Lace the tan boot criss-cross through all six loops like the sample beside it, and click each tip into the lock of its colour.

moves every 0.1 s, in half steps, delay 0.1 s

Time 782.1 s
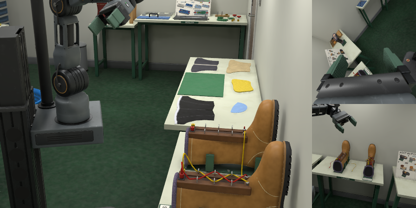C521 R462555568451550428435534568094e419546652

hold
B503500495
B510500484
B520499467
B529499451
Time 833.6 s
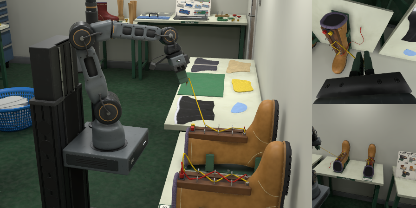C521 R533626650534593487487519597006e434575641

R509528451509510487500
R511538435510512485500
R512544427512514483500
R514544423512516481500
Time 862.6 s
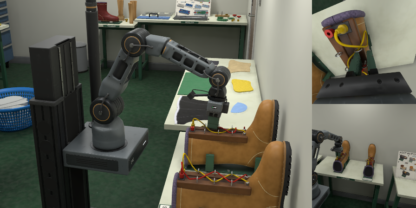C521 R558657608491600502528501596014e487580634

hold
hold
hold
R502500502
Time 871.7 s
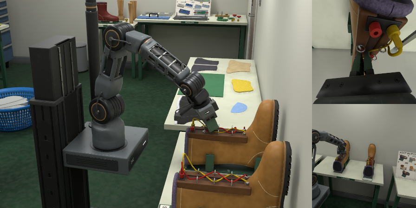C521 R557655597539592506487499599005e471575635

R497510490497536532500
R499508492497530528500
R497504494498524520510
R496502498499512510507
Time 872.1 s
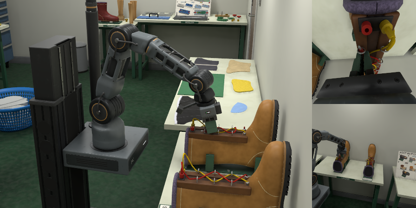C521 R556656596521598498509500600005e476576634

R500502500500504504500
hold
hold
hold
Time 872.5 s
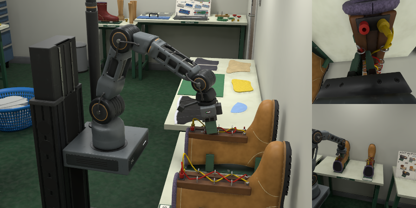C521 R556657596519598498511500599012e476576633

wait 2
R500488500
R500478500500498502503
R498476500499494506500
R492482499501488512500
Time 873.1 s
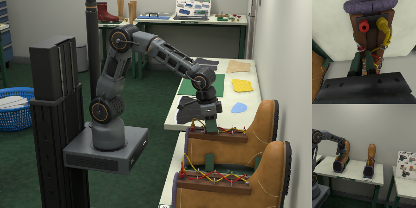C521 R556654596519598498510500599012e476576634

R476490499500482518500
R458498496499478524500
R446502494499476526500
R444504494499478526500
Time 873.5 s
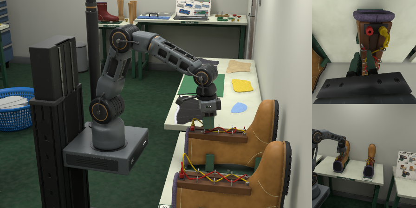C521 R550652595504600499496501600015e476576633

R460508496498484520500
R480514498499490512500
R494522501
R502524502
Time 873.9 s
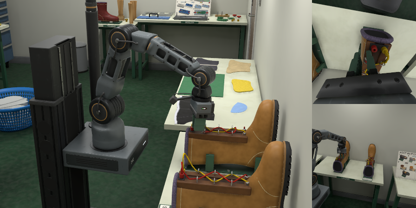C521 R543654595492600498485500599015e476576633

R504516500
R504508500
R502502500500500500500
R500500500
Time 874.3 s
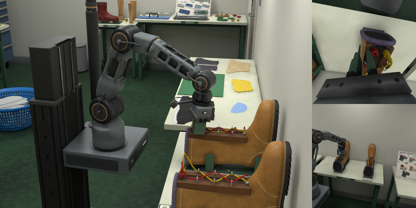C521 R543657595492600499485500599015e477577633

hold
R500500500500500500484
R500500500
hold
hold
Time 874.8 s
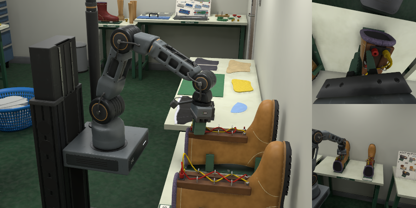C521 R543657595492600499485500599011e477577633

hold
hold
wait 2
R498496498497498512500
R494490497495496524500
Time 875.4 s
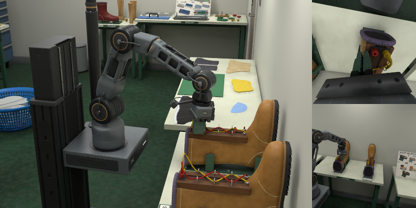C521 R543657595492600499485500599003e477577633

R488486499494500534500
R482482502494508534500
R481480506497524528500
R485476512500542518500
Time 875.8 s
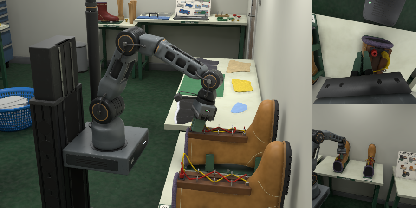C521 R540654595469595496488500599003e483579631

R488476517501556508500
R492476521500564502500
R498478520500568498500
R502484518500568498500
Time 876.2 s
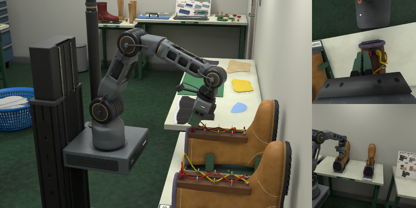C521 R538649598463593509524500597003e483579631

R508492517498568498500
R515498514496566498500
R519500514498566498500
R519502512498566496500
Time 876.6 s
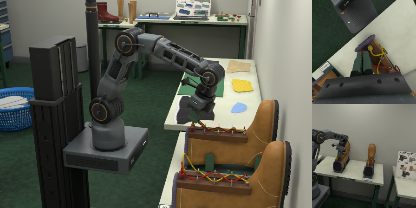C521 R540647602473593523568501574003e481579630

R517502510496568496500
R517500510496568498500
R519500510496566498500
R519502512496562498500
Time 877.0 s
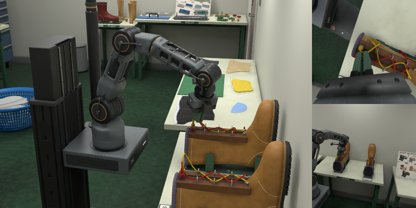C521 R544647605490594531596501526003e478577631

R514508520490550497500
R511514527482536498500
R506520535474520499500
R504524537472510501500
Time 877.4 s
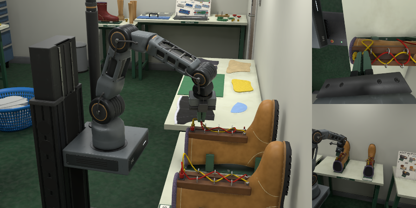C521 R547649608501597525600500495003e475576634

R503524530476506501500
R504522521480504500500
R501524512482500500500
R501522506486500501500
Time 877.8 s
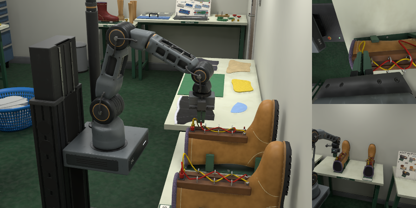C521 R548654615501600507599500489003e472575638

R500516502492500501500
R500510500498500502510
R500506500500500502509
hold
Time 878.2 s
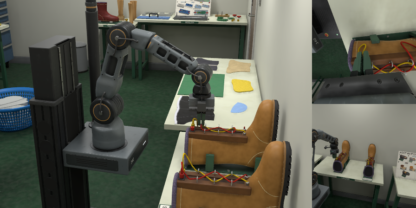C521 R548657616501600500599499489003e473575639

hold
hold
hold
R498502498
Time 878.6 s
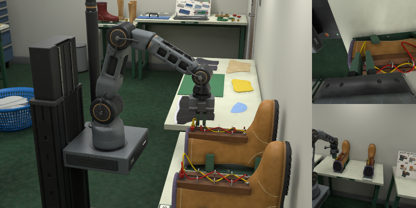C521 R548658616500600500599500489012e473575639

R499492490504500500500
R498480480512500499500
R497480472528500497500
R495484469545500497500
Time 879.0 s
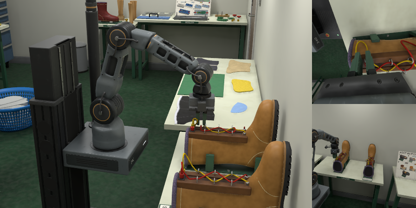C521 R548656614501600503599500489012e473575638

R497488468553498496500
R498488466555498494500
R497488468555500494500
R497486468557500496500
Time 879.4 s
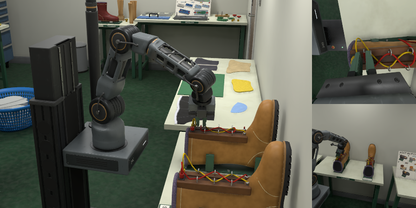C521 R547652607504592538599500489012e477577630

R497486468557500496500
R497486468553500496500
R497488474543500496500
R498492482530500497500
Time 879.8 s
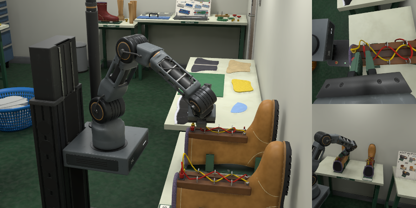C521 R546649600508569572599500489012e484584617

R499496492516500498500
hold
hold
hold
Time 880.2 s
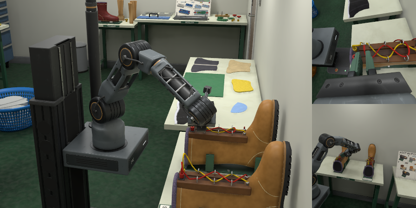C521 R546648597509557581599499489012e486587613

hold
hold
hold
R500502516
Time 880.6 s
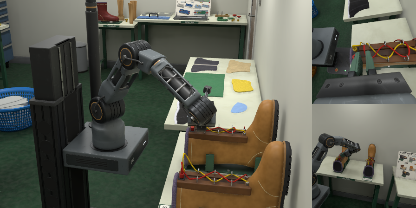C521 R546648597509558581599499489012e486587613

R502504534
R503506547
R503510547
R502514536
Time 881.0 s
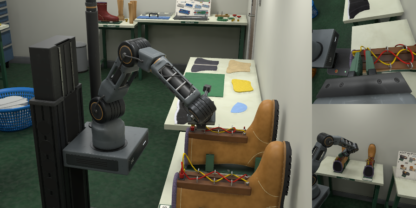C521 R547649604509558581599500489012e485585616

R501518524502500502500
R501518512
R501518506500498500500
R500514502
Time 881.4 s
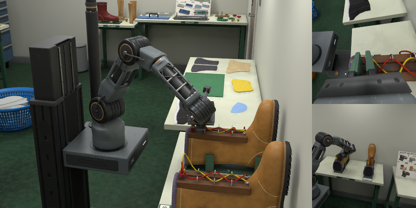C521 R547652609509557582599501489012e486584618

R500510500500500500500
R500508500
R500508500500500500488
hold
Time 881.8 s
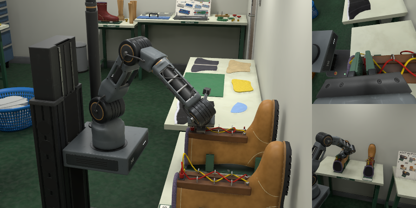C521 R547654610509557582599500490012e486585617

hold
hold
hold
R504508500
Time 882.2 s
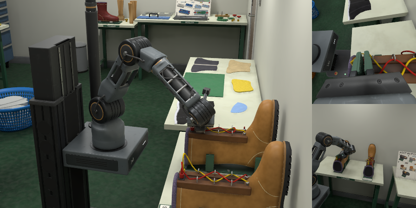C521 R547654610508557582599500490006e486585617

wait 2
R502490498496498498500
R501474492492496495500
R496460481487492493500
R491460467481486488500
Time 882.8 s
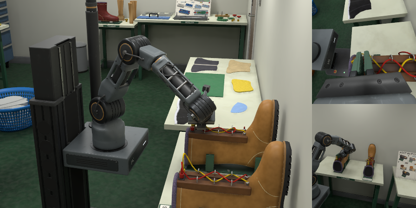C521 R547650609508560580600497492006e485584618

R487470448474478481500
R485478436468474479500
R481482430464472476500
R479482429464472476500
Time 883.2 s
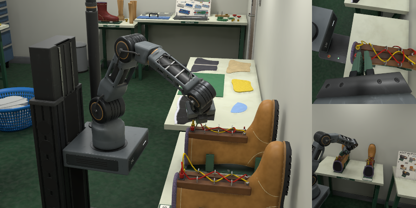C521 R543644595505576564597482514006e481582619

R471478435465470474500
R464474440463470474500
R455472447461470474500
R451470451461470474500
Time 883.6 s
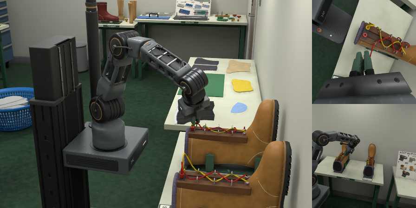C521 R536639582510590543587471541006e474578623

R449468452462470476500
R449468452462470476500
R447468452463470474500
R448466454463470474500
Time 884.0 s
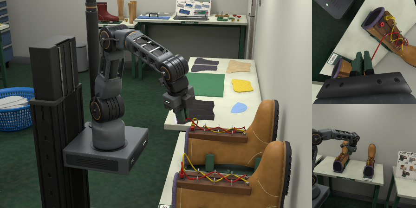C521 R526633573519596522571471564006e467575628

R458470461466474478500
R469478471472478483500
R480486478477480486500
R487492487481484486500
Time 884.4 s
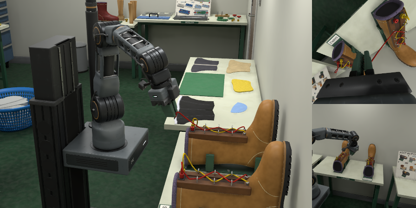C521 R517627565532595504554478582006e459573636

R500502502485488488500
R512516523489492493500
R528530543487490493500
R536538556483488488500
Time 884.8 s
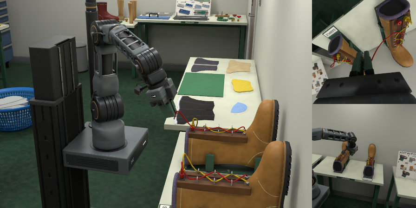C521 R519630569539592496544485589006e455572643

R538540562483486486500
R537544564483484486500
R539544566483484486500
R539542566483486488500
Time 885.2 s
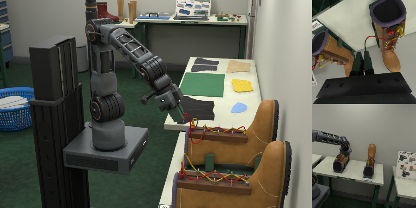C521 R527638581548587490534492594006e451572649

R532534562485488490500
R524526555491492493500
R517518552494496495500
R513514550498498498500
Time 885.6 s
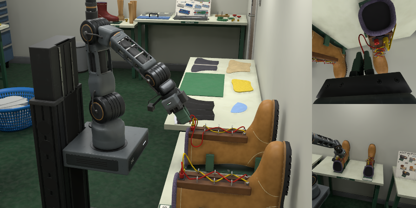C521 R533645595554583485527500596006e445573652

R510510543500498498500
R506506535
R504502519
hold
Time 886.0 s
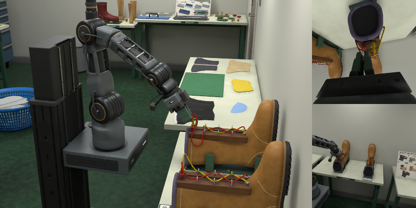C521 R535647602555582485526500597006e442574653

hold
R500500500
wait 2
R500510500
R500518498
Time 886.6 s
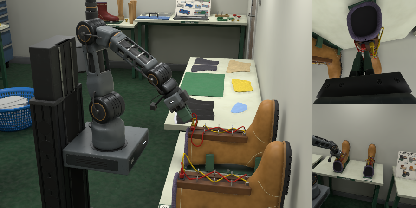C521 R535647602555582485526500597006e442574653

R500518498
R500514500
R500512500
R500510500
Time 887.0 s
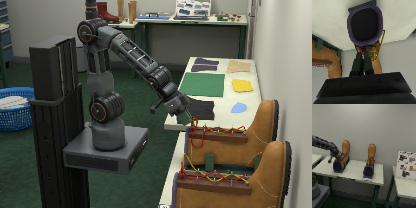C521 R535651602555582485526500597006e443573652

R500508500
R500506500
hold
hold
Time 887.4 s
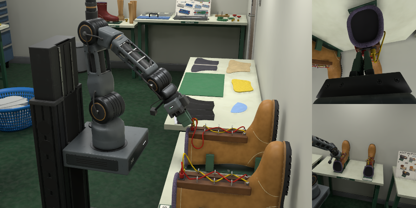C521 R535652602555582485526500597006e444573652

hold
R500508500
hold
R500510500
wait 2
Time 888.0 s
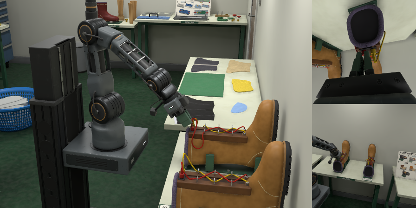C521 R535652602556582485526500597006e444573652

R502502500
R502496500
hold
R502502498
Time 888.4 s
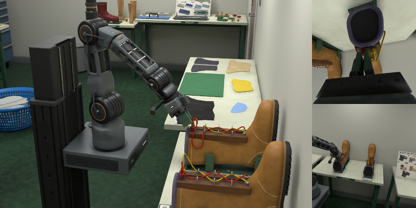C521 R535651602555582485526500597006e444573652

R502506498
R502508500
hold
hold
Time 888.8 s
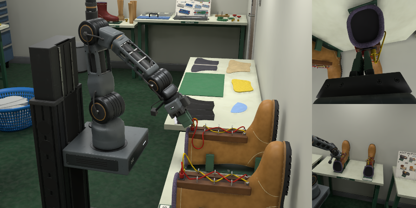C521 R535652602555582485526500596006e445573651

hold
R502508502
R502512502
R502514502
R500516502
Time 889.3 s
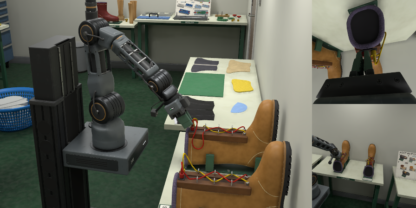C521 R535653602555582485526500596006e445573651

R500520502
R502522502
R502522502
R500518502
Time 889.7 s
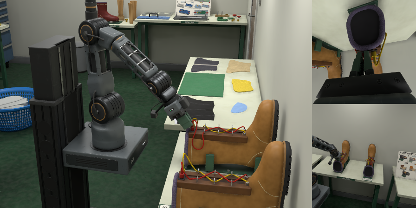C521 R535654602556581484526501596006e445573651

R500506502
R500498502
hold
hold
